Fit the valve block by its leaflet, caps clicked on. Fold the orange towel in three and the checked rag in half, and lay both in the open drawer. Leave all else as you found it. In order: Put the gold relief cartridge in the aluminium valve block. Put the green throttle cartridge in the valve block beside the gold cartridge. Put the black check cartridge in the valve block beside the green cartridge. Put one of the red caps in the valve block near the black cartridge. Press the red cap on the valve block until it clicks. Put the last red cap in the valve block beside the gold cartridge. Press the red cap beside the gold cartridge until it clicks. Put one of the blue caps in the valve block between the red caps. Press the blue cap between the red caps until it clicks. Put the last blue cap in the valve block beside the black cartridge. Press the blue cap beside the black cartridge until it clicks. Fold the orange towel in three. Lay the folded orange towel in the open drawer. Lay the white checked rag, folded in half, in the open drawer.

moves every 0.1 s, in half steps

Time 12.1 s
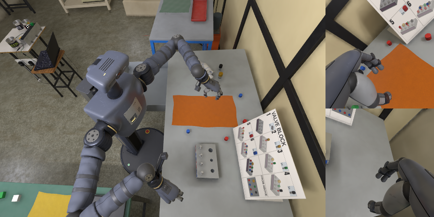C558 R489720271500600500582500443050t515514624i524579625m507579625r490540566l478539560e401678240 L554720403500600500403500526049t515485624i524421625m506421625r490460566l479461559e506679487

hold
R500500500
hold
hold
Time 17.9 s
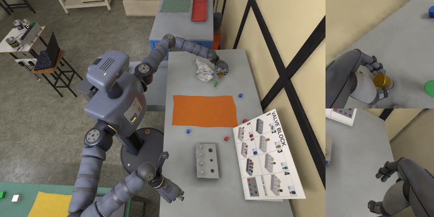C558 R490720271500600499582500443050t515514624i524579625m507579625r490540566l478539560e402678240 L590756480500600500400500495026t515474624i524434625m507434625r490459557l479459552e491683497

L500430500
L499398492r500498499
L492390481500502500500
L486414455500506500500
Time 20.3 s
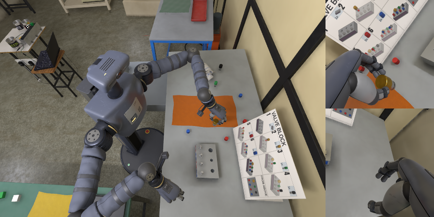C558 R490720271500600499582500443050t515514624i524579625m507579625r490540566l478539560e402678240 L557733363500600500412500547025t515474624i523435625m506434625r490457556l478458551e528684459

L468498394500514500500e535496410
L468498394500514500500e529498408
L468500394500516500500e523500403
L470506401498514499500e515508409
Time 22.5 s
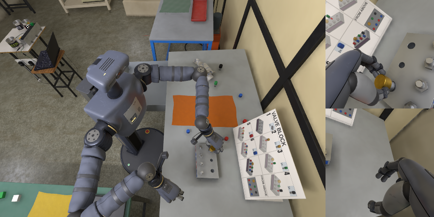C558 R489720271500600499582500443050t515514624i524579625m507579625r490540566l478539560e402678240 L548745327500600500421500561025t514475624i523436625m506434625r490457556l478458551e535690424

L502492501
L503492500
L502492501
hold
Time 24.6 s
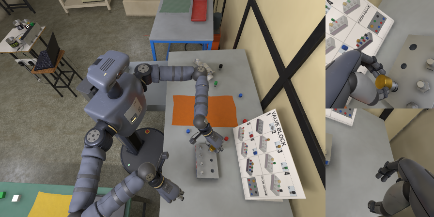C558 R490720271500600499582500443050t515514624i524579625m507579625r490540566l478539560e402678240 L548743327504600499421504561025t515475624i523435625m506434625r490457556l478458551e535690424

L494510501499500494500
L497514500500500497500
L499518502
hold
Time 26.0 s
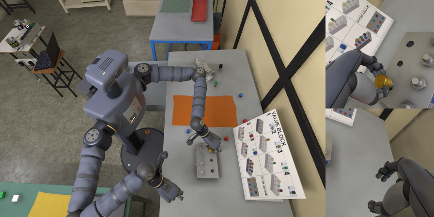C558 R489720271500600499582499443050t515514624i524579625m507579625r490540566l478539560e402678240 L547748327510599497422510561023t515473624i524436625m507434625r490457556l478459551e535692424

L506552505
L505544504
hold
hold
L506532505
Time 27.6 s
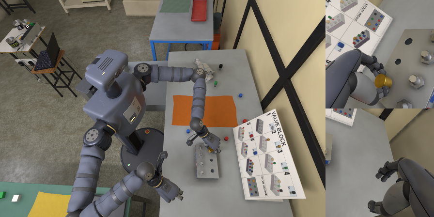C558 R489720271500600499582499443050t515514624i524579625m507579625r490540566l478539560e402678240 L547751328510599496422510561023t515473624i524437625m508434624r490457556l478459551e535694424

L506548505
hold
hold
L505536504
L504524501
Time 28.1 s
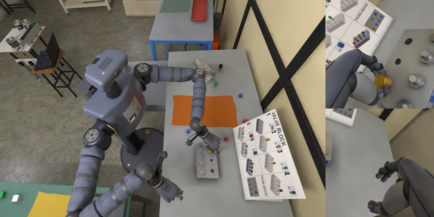C558 R489720271500600499582499443050t515514624i524579625m507579625r490540566l478539560e402678240 L547751328510599497422510561023t515473624i524436625m508434624r490457556l478459551e535695424

L503512500
L501504498503500503500t503467487i497515495m498516494
L501504498t501488497i499505498m499506498
L501504498t500501500i500499500m500499500
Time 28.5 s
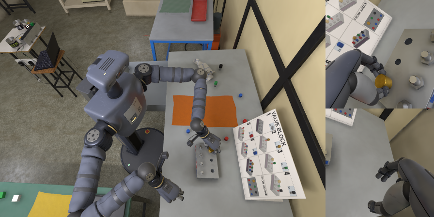C558 R490720271500600499582500443050t515514624i524579625m507579625r490540566l478539560e402678240 L547750327509600498421508561024t515474624i524437625m508434625r490457556l478459551e535694424

Lt500502500i500498500m501498500
Lt500502499i500496500m501497500
Lt500503499i500495500m501496500
Lt500505500i500493500m499493500r500500503l500500503
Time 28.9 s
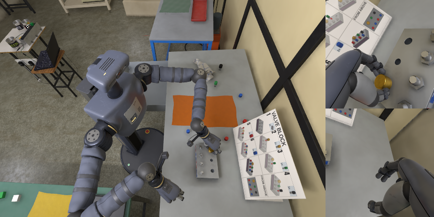C558 R490720271500600499582500443050t515514624i524579625m507579625r490540566l478539560e402678240 L547751327509600499421508561031t515478623i524433625m509431625r490457556l478459551e535694423

Li500494501m498496501r500501504l500501503
L500492503t500504501i500494501m498496501r500502507l501502506
L503456513i499495500m499497500e504470511
L508424528500498500500r500500503l500500503e506450528
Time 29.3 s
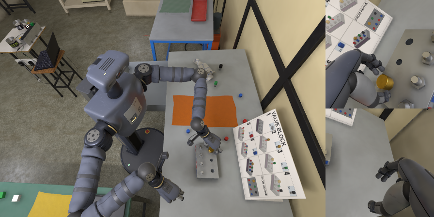C558 R490720271500600500582500443050t515514624i524579625m507579625r490540566l478539560e402678240 L548747328509600499421508561043t515483624i524425626m507425625r490459563l479461557e535692425

L515440561500492500500r500500502l500500502
L520476592500486503500r500500502
L526498610499482504500
L527504612499482504500l501500501e477498600
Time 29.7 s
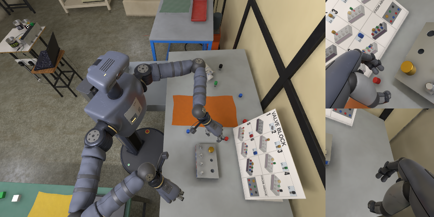C558 R489720271500600500582500443050t515514624i524579625m507579625r490540566l478539560e402679240 L551739342508600499417507555045t515483624i523423625m507423625r490459565l478461559e534687441

L525504611500484503500r500501501e471492598
L523504607502484501500e466494591
L523504607500484503500e459498591
L525500608500484503500e453494588
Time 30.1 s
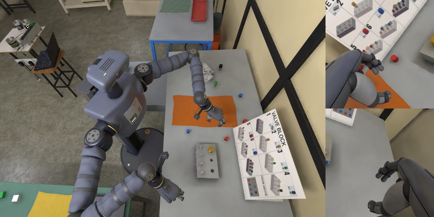C558 R489720271500600500582500443050t515514624i524579625m507579625r490540566l478539560e402678240 L557740369506600499410506543045t515483624i523423625m507423625r490460566l479461559e526686462

L525502611500484503500e447492586
L525502608500484503500e444492581
L523504607500484503500e442496571
L525502608502484501500e440490567
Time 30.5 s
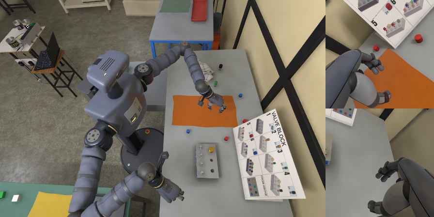C558 R490720271500600499582500443050t515514624i524579625m507579625r490540566l478539560e402678240 L562740393504600500405504532045t515483624i523423625m507423625r490460566l479461559e514685479

L525502608500484503500
L525502608500484503500
L525502608500484503500
L525502608499484502500
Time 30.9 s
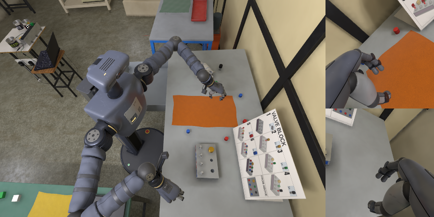C558 R490720271500600499582500443050t515514624i524579625m507579625r490540566l478539560e402678240 L568741417502600500402502520045t515483624i523423625m507423625r490460566l479461559e501683491

L525502608499484502500
L525502608502484501500
L525502608502484501500
L525504608500484503500
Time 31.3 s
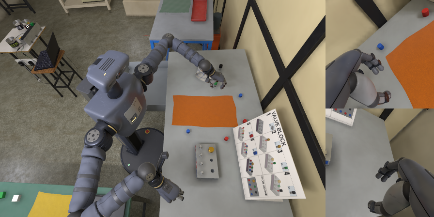C558 R490720271500600499582500443050t515514624i524579625m507579625r490540566l478539560e402678240 L573741440501600500400501509045t515483624i523423625m507423625r490460566l479461559e489682498

L523512602499486502500
L520520589500490500500
L511516553
L504506517
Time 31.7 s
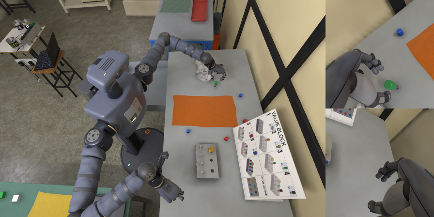C558 R490720271500600499582500443050t515514624i524579625m507579625r490540566l478539560e402678240 L577744458500600500400500501045t515483624i523423625m507423625r490460566l479461559e484681500

hold
hold
hold
hold
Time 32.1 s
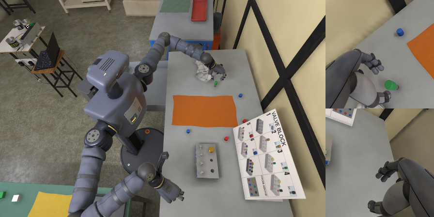C558 R490720271500600499582500443050t515514624i524579625m507579625r490540566l478539560e402678240 L577744458500600500400500501045t515483624i523423625m507423625r490460566l479461559e484681500

L499526504t500495500i500504500m500504500
L501550506
L499556504i500504500m500504500
L499546502t500497499i500501500m500501500
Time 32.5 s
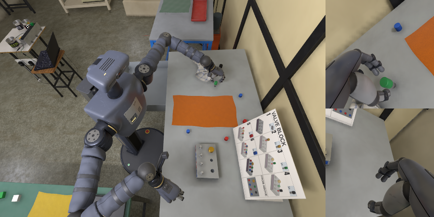C558 R490720271500600499582500443050t515514624i524579625m507579625r490540566l478539560e402678240 L577752459500600500400500501037t515479624i523427625m507427625r490460566l479461559e486681499

L499526502t501493499i500502500m500503500r500500498l500500499
Lt500499500i500499500m500500501r500499500l500501500
L500500500t500497500i500502500m500502500r500500499l500500499
Lt500501500i501500500m500501500r500500501l500500501
Lt500496499i500503500m500503499r500500499l500500499
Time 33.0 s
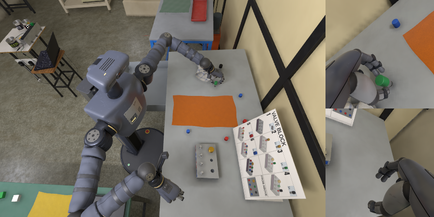C558 R490720271500600499582500443050t515514624i524579625m507579625r490540566l478539560e402678240 L577756459500600500400500501031t515475624i523429625m506429625r490460565l479461559e487682499

Lt500497500i500504500m500505500r500500501l500500501
hold
Li500504500m500504500
Lt500498500i500504500m500505500
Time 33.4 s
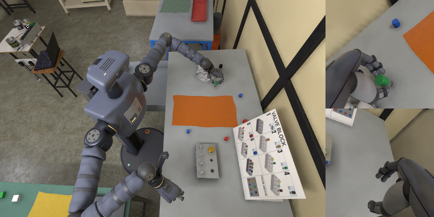C558 R490720271500600499582500443050t515514624i524579625m507579625r490540566l478539560e402678240 L577756459500600500400500501024t515472624i523433625m506434625r490460566l478461560e487682499

hold
Lt500497500i500504500m500504500
Lt499502500i500504500m500499500
Lm500499500
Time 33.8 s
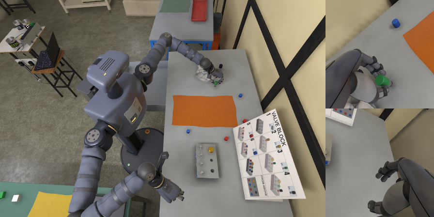C558 R490720271500600499582500443050t515514624i524579625m507579625r490540566l478539560e402678240 L577756459500600500400500501019t515472624i524437625m507437625r490460566l478461560e487682499

Li500504500
Lt500496500i500501500m500503500
Lt501492499i500501499m500504499r500500497l501500497
Lt501494499i500500499
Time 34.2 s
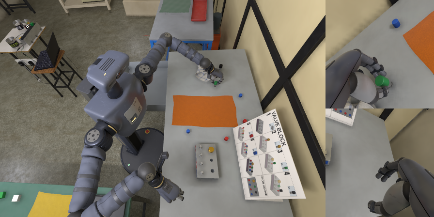C558 R490720271500600499582500443050t515514624i524579625m507579625r490540566l478539560e402678240 L577756459500600500400500501019t515472624i524439625m507438625r490460566l478461560e487682499

Lt501494499i499502499m500503499r500500497
Lt500494499i499504500m499504499r500500497l500500498
Lt500493498i499504499m499505498r500500497l500500498
Lr500500497l501499498
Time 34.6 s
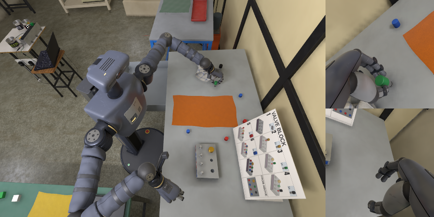C558 R490720271500600499582500443050t515514624i524579625m507579625r490540566l478539560e402678240 L577756459500600500400500501017t515471624i523439625m506439625r490460561l479461556e487682499

Lt500491498i500504498m500505498r500500497l501499498
L500492500i500504499l500499498
L500456500r500499497l500500498
L500414497l500500498
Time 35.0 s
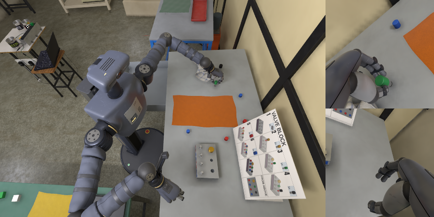C558 R490720271500600499582500443050t515514624i524579625m507579625r490540566l478539560e402678240 L577755459500600500400500501017t515471624i524439625m506439625r490460559l479460553e486681499

L496394489t500490498i499505499m500506498l500499498e485500509
L493402474500502500500t501489497r500499499e495504503
L487434443500508500500e513504497
L483468414500514500500t501488497i499505498r499499499
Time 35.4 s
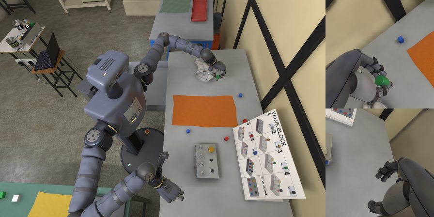C558 R489720271500600499582500443050t515514624i524579625m507579625r490540566l478539560e402678240 L576733453501600500400501504016t515471624i524440625m506439626r490459557l478459551e484681500

L480492398500516500500r499499499
L480498395499514502500
L477500396499514502500
L477500396500514500500
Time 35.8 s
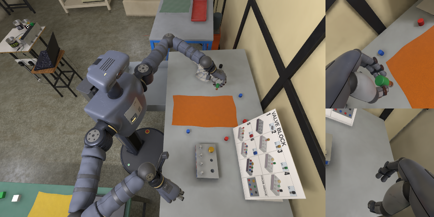C558 R490720271500600499582500443050t515514624i524579625m507579625r490540566l478539560e402678240 L571732431500600499401500515016t515470624i524440625m506439626r490458556l478459551e493682496

L479500397500514500500
L480500395500514500500
L479500397500514500500e561500454
L477500396500514500500e562498450
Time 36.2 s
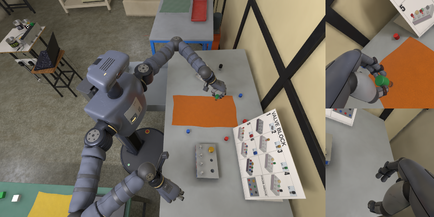C558 R490720271500600499582500443050t515514624i524579625m507579625r490540566l478539560e402678240 L566732408500600500403500525016t515470624i524440625m506439626r490458556l478459551e506683487

L479500397500514500500e561498444
L479500397500514500500e560502436
L479500397500514500500e557502433
L479500397499514502500e554504428
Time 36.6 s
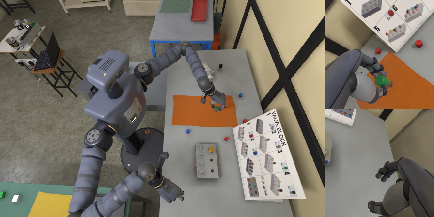C558 R490720271500600499582500443050t515514624i524579625m507579625r490540566l478539560e402678240 L562732386500600500406500535016t515470624i524440625m506439626r490458556l478459551e519683474

L479500397499514502500e551504423
L477498396498516499500e546502419
L479500397498514499500e541500415
L479500397500514500500
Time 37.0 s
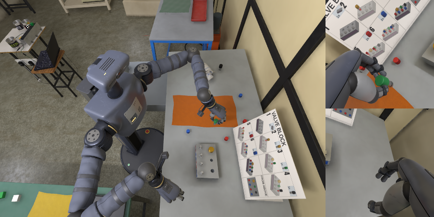C558 R490720271500600499582500443050t515514624i524579625m507579625r490540566l478539560e402678240 L557733363500600500411500545016t515470624i524440625m506439626r490458556l478459551e529683456

L479500397500514500500
L477498396498514499500
L479498397498514499500e519496407
L477500398500514500500
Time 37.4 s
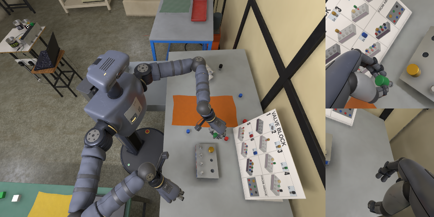C558 R490720271500600499582500443050t515514624i524579625m507579625r490540566l478539560e402678240 L553733341500600500416500554016t515470624i524440625m506439626r490458556l478459551e535684436

L477500398500514500500
L477502398498514499500
L480510408498512499500
L483522424498510499500
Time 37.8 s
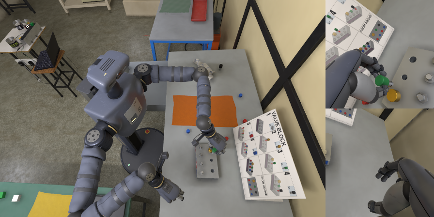C558 R490720271500600499582500443050t515514624i524579625m507579625r490540566l478539560e402678240 L548734319500600500422500562016t515470624i524440625m506439626r490458556l478459551e535685416

L490540453498506499500e493518458
L497550482e496522483
L501534498e498516499
Le500506500
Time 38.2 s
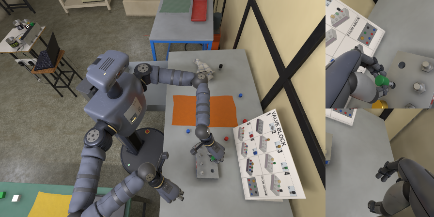C558 R490720271500600499582500443050t515514624i524579625m507579625r490540566l478539560e402678240 L547743313500600500424500564016t515470624i524440625m506439626r490458556l478459551e534689410

hold
hold
hold
hold
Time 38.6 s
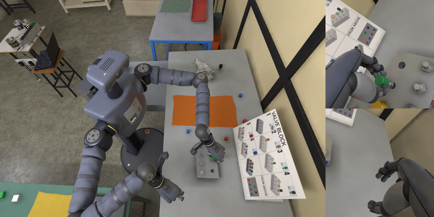C558 R490720271500600499582500443050t515514624i524579625m507579625r490540566l478539560e402678240 L547742313501600500424501564016t515470624i524440625m506439626r490458556l478459551e534689410

L499504502
L497510503
L497516503
L499516502
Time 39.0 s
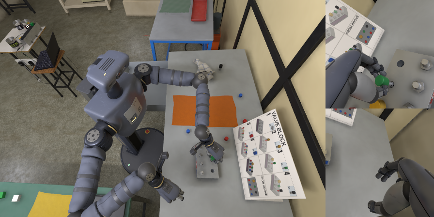C558 R490720271500600499582500443050t515514624i524579625m507579625r490540566l478539560e402678240 L546745313501600500424501564016t515470624i524440625m506439626r490458556l478459551e534690410

L500512500
L500504500
hold
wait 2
Lt501485495i499506498m500509496r500499500
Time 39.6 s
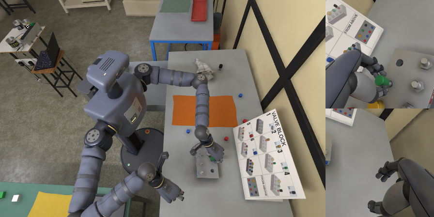C558 R490720271500600499582500443050t515514624i524579625m507579625r490540566l478539560e402678240 L546746313501600500424501564016t515470624i524440625m506439626r490458556l478459551e534691410

L500500500t502475491i498511497m499513494r500499501l500500501
L500512500t503467486i497515494m499517491
L499524502
L500528503t504467486i497516494m499518491r500500499l500500499
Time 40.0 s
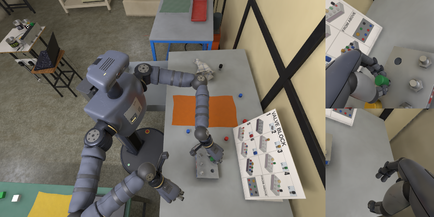C558 R490720271500600499582500443050t515514624i524579625m507579625r490540566l478539560e402678240 L546750313501600500424501564015t514469624i523440625m507439625r490457557l478459552e534693410

L502528501i498515494
L500530503
L500528503
L500528503502500501500
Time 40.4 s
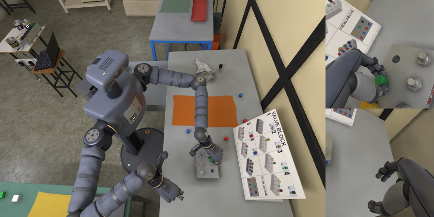C558 R489720271500600499582499443050t515514624i524579625m507579625r490540566l478539560e402678240 L546752313501600498423502564014t514469624i525441625m508439625r490457556l478459551e534695410

hold
hold
hold
L502514501
